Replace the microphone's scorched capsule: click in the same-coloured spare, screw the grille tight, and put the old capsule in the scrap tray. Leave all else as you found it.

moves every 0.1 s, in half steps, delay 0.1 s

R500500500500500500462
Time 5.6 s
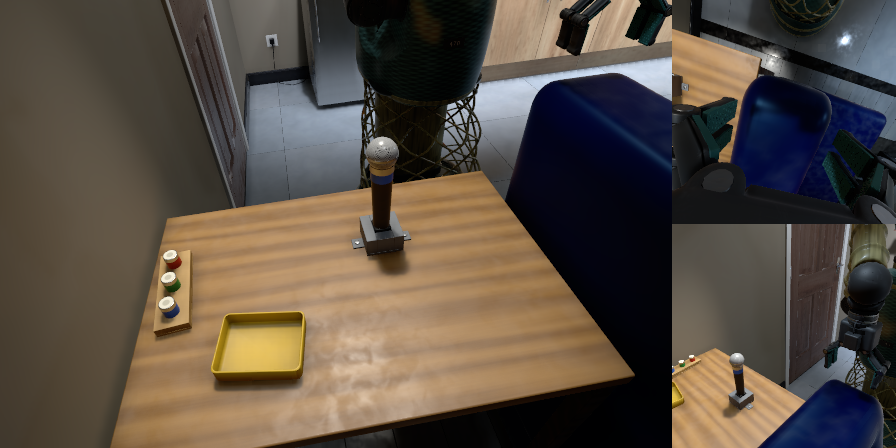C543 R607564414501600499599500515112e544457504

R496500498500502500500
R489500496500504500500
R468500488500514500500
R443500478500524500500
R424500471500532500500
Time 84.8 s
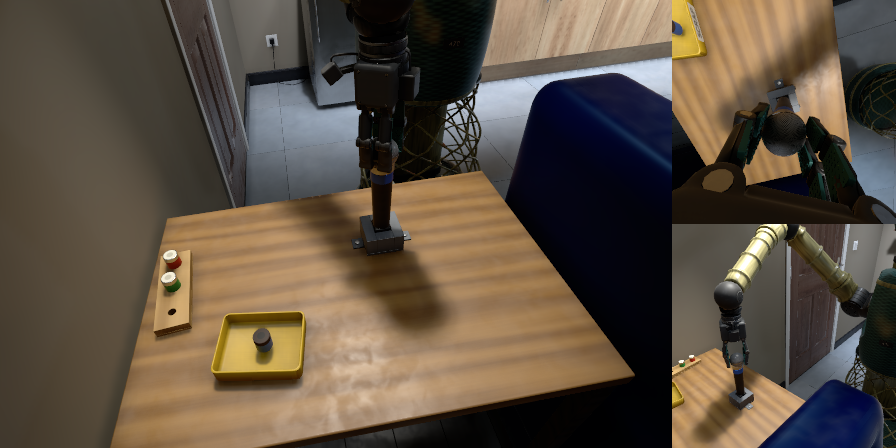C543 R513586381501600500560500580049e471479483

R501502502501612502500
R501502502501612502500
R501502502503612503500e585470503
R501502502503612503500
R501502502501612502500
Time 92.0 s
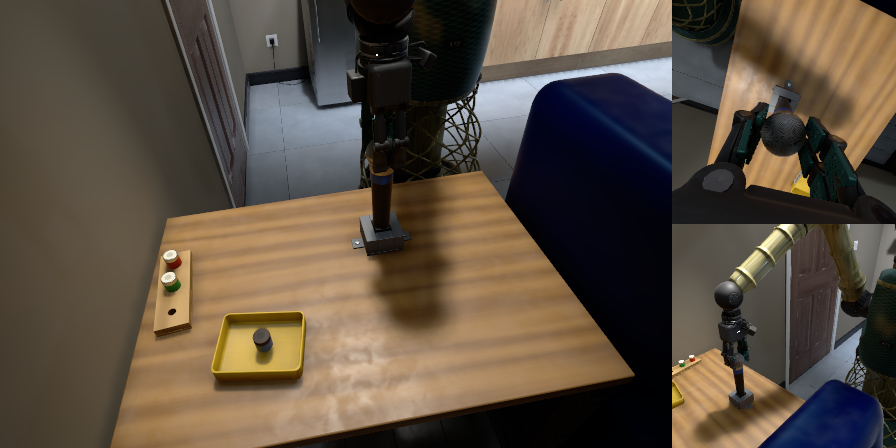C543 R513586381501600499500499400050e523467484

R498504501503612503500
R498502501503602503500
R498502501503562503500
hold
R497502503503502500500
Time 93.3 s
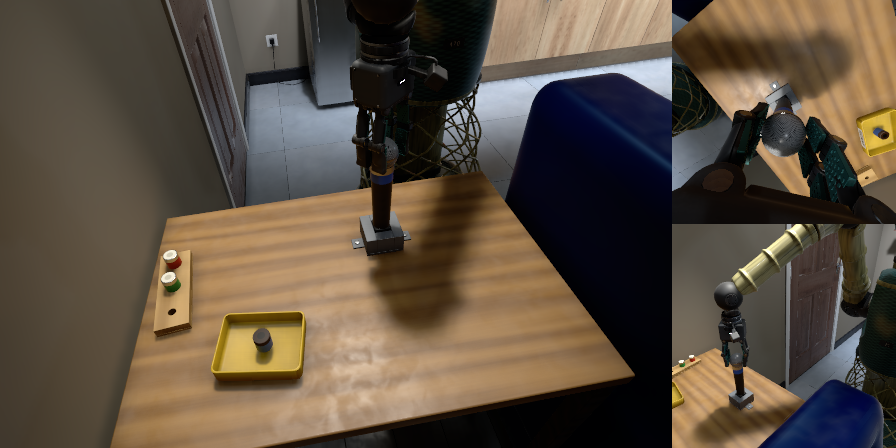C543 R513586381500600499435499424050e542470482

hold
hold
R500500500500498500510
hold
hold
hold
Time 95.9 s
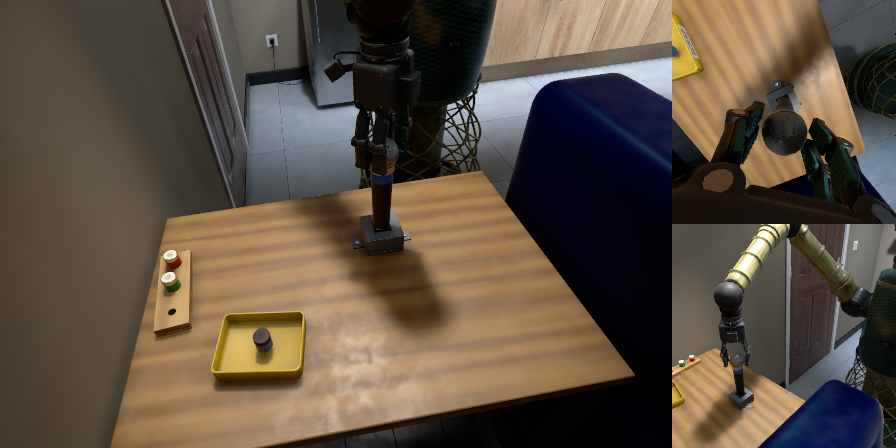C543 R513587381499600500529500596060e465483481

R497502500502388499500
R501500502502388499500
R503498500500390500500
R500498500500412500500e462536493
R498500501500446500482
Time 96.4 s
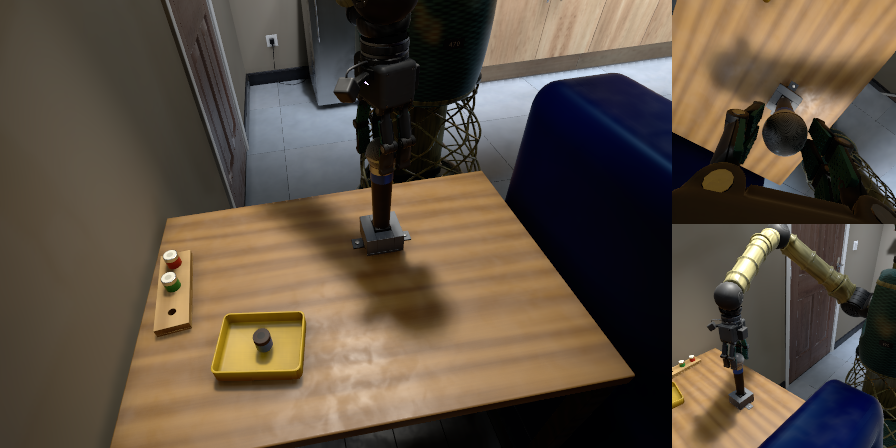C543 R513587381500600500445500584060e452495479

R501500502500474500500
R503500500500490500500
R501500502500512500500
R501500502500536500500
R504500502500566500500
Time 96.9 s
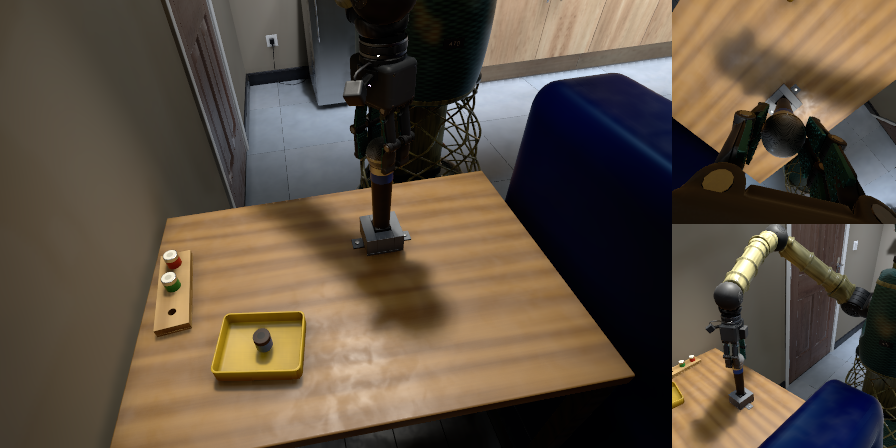C543 R512587381500600500445500583049e452495479

R504500502500594500490e533466508
R504500502500610500500
R503500500500614500500
R504500499500614500500
R504502499501612502500e565456507
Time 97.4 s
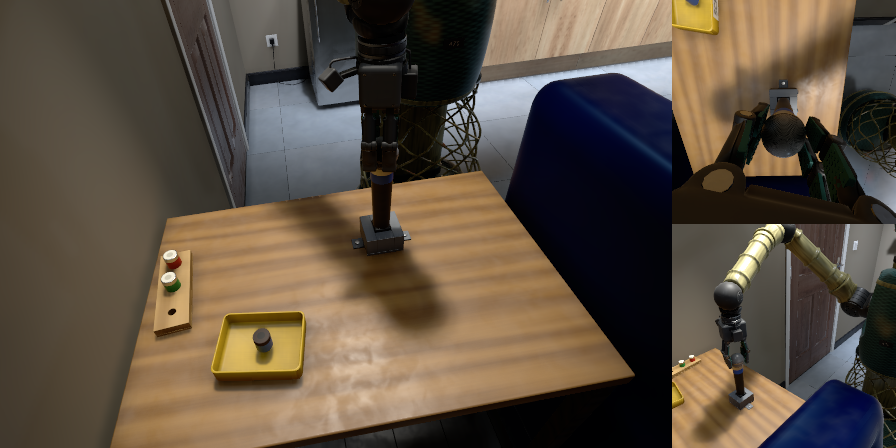C543 R512587381501600500537500593049e464484482

R504502499501612502500
R503502497501614502500e573460505
R503502497500614503500
R503502497498614501500
R502502496498614501500e585468506
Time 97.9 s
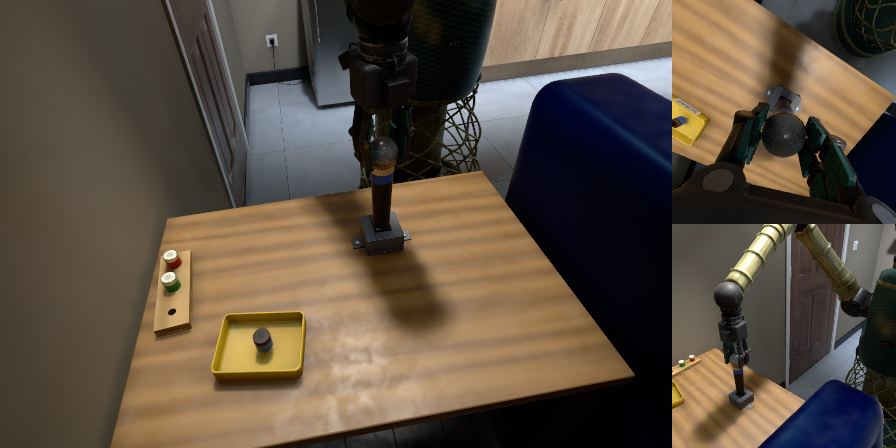C543 R513587381501600500600499505049e484473483

R502502496500614503500
R502502496500614503500
R502502496500614503500e596482501
R500502497500614503500
R499502496501614504500
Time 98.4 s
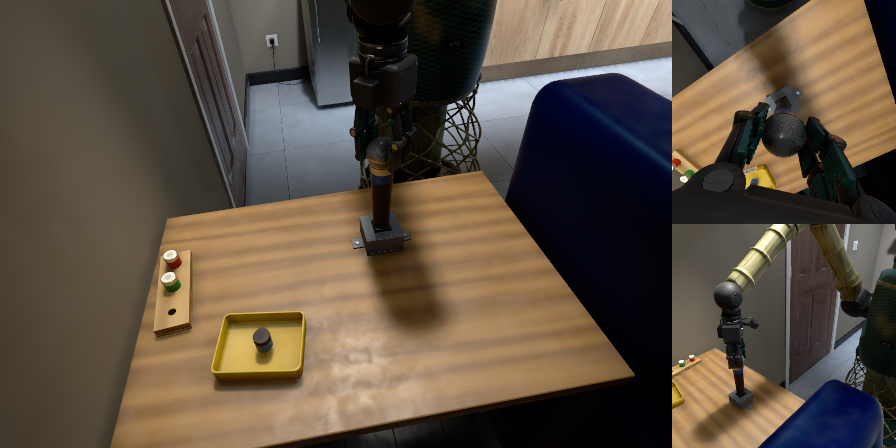C543 R513587381502600500563499422049e507467484

R500502497501614504500
R500502497501614504500e603504493
R499502498502610506500
R499502498503606503500
R499502498503590503500
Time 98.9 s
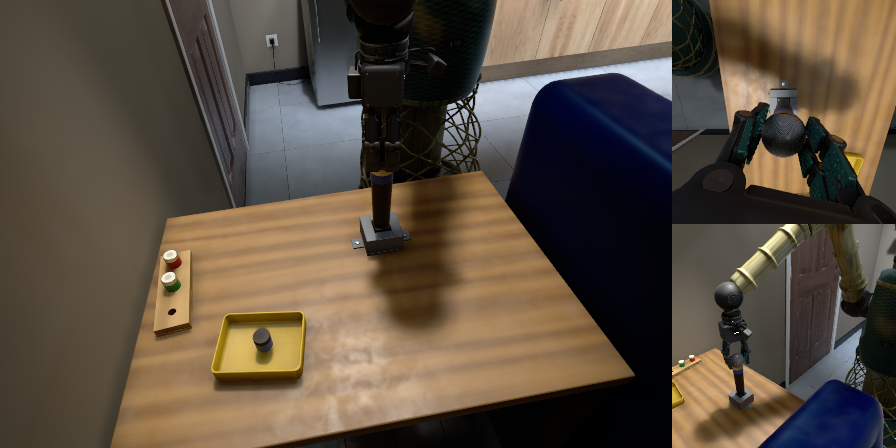C543 R514587381501600499467499406049e532468483

R498502501503572503500
R498502501503544500500
R498502501503520500500
hold
hold
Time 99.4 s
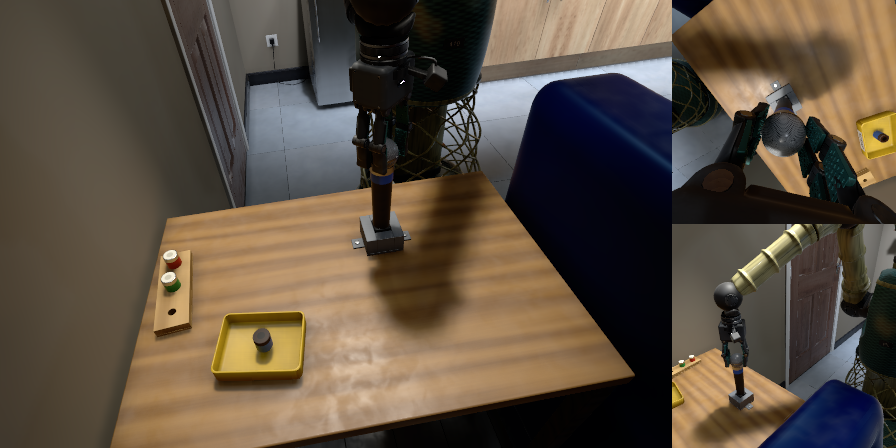C543 R513587381500600500438500422049e541470482

R500502500500504500521
hold
hold
hold
R501496502
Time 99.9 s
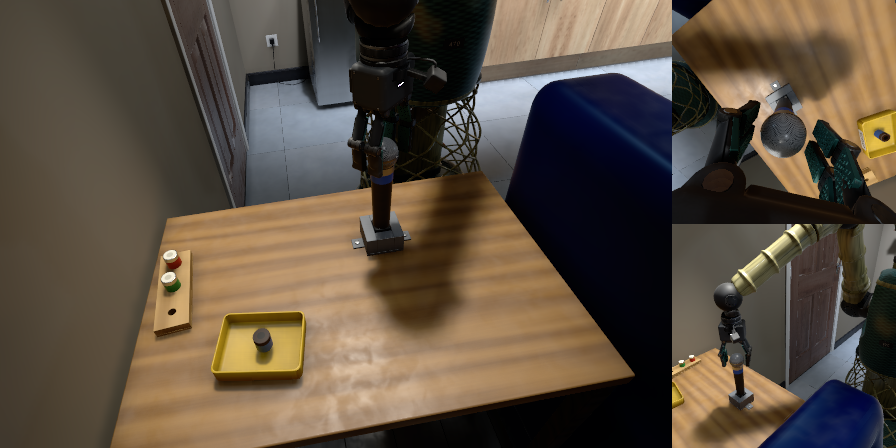C543 R513587381500600500437500423070e541470482

R500490500
R500478500
R500460500
R501444502
R502438506
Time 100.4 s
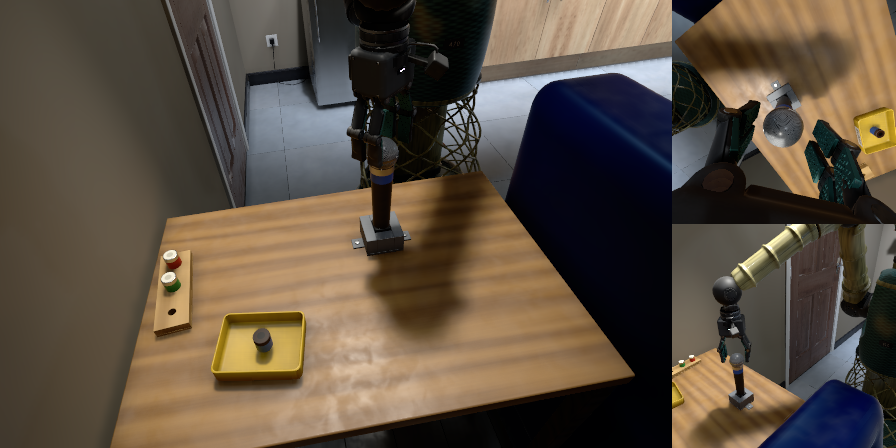C543 R513579381500600500436500423070e541468485

R505440512501500502520e499480530
R506446522e502476536
R509450532500500500500e507474542
R513454542e512474548
R514458546
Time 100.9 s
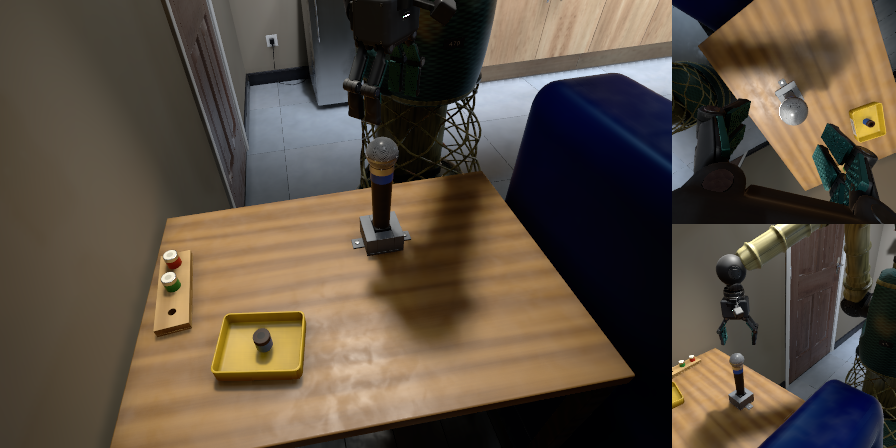C543 R516564389500600500436500423090e543462495

R514466549
R513476545
R511488533
R506496519
hold
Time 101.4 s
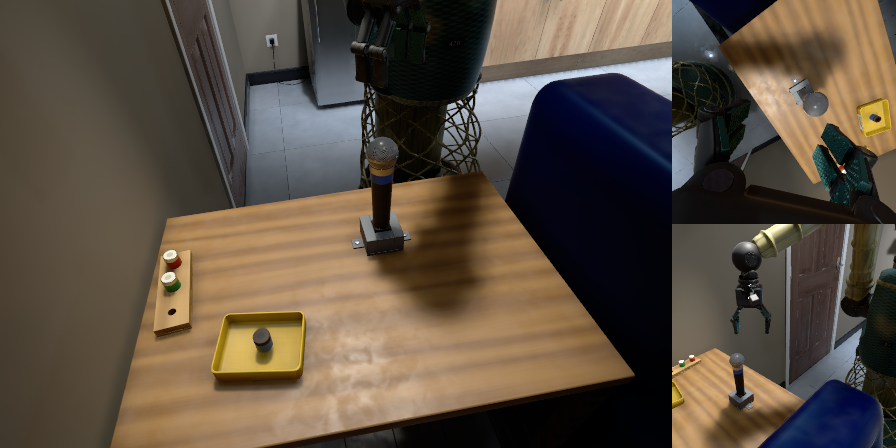C543 R518559397500600500436500423090e546457506

R500500503
hold
hold
hold
hold
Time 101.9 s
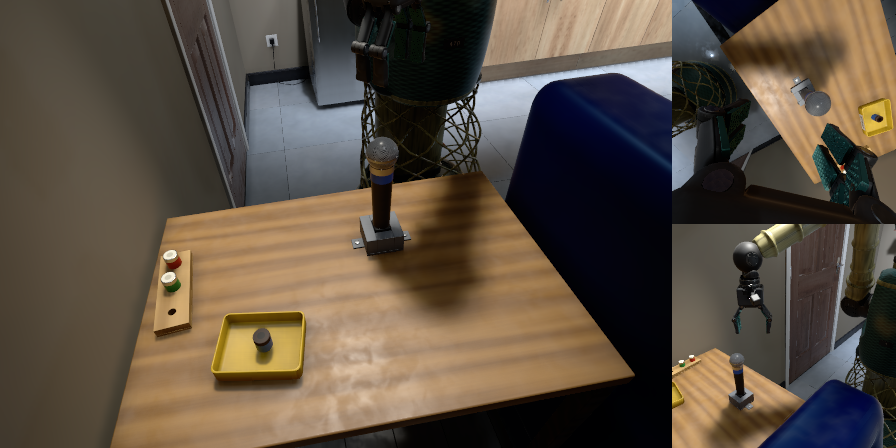C543 R518560398500600500436500423090e546457506

hold
hold
hold
hold
hold
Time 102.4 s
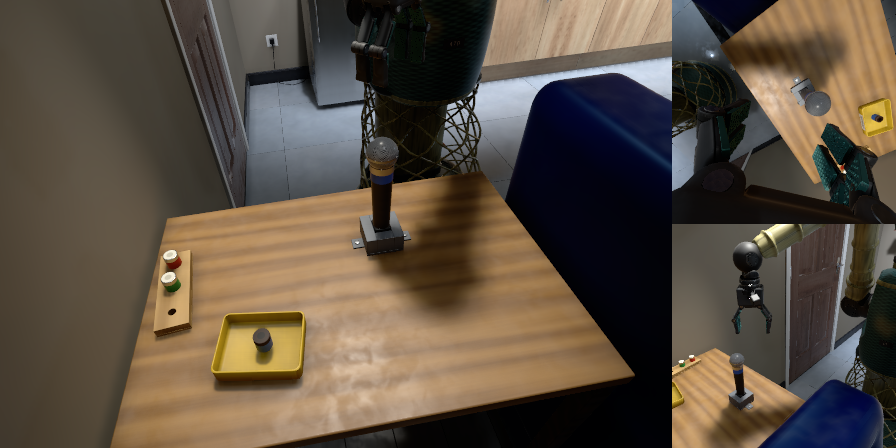C543 R518560398500600500436500423090e546457506

done
